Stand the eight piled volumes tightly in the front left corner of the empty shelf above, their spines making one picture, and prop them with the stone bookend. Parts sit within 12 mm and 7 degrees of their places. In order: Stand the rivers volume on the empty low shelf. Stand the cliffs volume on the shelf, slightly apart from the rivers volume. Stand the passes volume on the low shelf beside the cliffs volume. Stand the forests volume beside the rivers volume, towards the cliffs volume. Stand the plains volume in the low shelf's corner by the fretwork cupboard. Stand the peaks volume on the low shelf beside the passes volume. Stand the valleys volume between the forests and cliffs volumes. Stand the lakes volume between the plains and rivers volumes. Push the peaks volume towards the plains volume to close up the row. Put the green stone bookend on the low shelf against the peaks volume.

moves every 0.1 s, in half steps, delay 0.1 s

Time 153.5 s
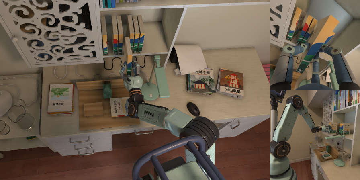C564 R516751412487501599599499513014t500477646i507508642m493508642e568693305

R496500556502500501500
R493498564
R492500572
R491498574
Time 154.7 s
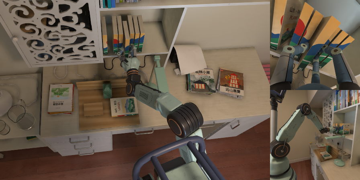C564 R513756439485500599599499515015t500477646i507509642m492509642e562703321

Rt500495500i505502501m496502500
Rt500492500i517506503m485506503
Rt500493500i517506504m484506504
R500500500t500499500i513504503
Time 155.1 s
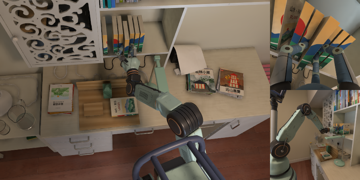C564 R513756439485500599599499515031t500469647i516512644m485512644e562704321

Rm493502502
Ri503500501m496501501
R501500498
R502500488
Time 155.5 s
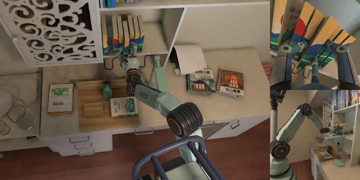C564 R513756439485500599599499515044t500469647i525515646m475515646e562704321

R504500474m499500500
R506498457
R508498452500502500500
R511498466496508500500
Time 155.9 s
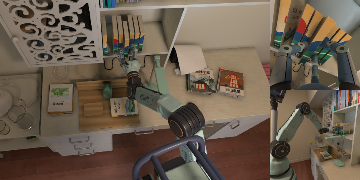C564 R514756434485500599599499515045t500469647i526515647m474515646e563701318

R514496486489514500500
R515494499487516499500
R515494501487516499500
R514494503487516499500
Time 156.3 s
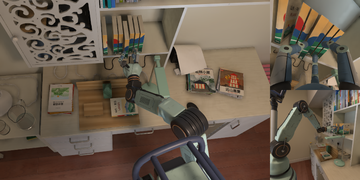C564 R517755429493506600600499507045t500469647i526515647m474515646e564699314

R510494506489514500500
R504496517
R498500527
R498500533
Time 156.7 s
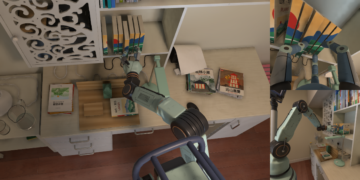C564 R519754432502513599600500498044t500470647i526515647m474515646e563699315

R498502533
R497500531
R495500524
R499500515
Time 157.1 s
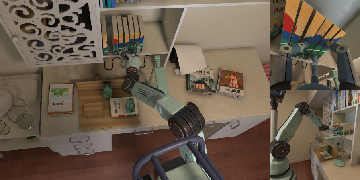C564 R518755438502513599600499498044t500470646i526515647m474515646e562702318

hold
hold
Rt500499500
hold
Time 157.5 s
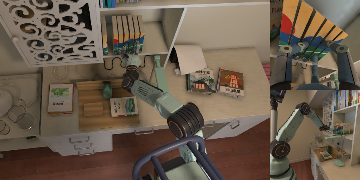C564 R518754439502513599600500498044t500470647i526515647m474515646e562702318

hold
hold
R501500487
R503500469
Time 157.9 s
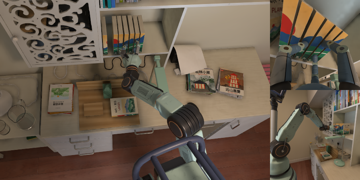C564 R518755439502513599600499498045t500469647i526515647m474515646e562702318

R504500444
R506504423t500505500i495498500m504498500
R502522415495498496500
R498542416491494490500t500505500i495498500m504498500
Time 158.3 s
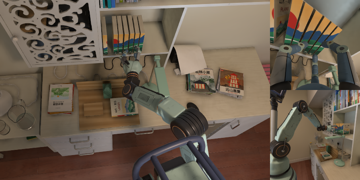C564 R519755426502513599600499498041t500471647i524514647m475515646e565696310

R494558421490494488500t500505500i497498500m504497500
R492570426490494486500t500503499i496497498m504497499
R492576431490492486500t500509497i488493495m511493496
R495576434490492488500t500502499i496498499m503498499
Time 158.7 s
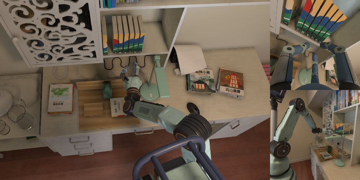C564 R518769409498520598599490504030t500477646i520511646m480512646e564695307

R497580435489492485500t500506498i493496497m507496497
R498582439487490482500t500496502i506503503m496503502
R499584442487490482500
R499584442487490484500t500496502
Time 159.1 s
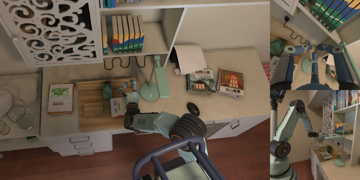C564 R517784397495527596598481511018t500481645i514508644m485508644e560697307

R500584444487492484500i503502501
R499586446489492485500
R498586450489492485500
R496588455489490485500
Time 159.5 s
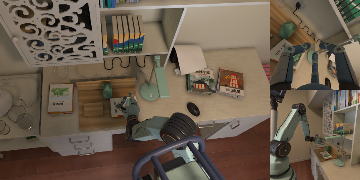C564 R517805383492537593593470520029t500477647i520511647m481511646e550703311

R494592459489490485500
R491594467489492485500
R488590476489492485500
R487584482490492488500
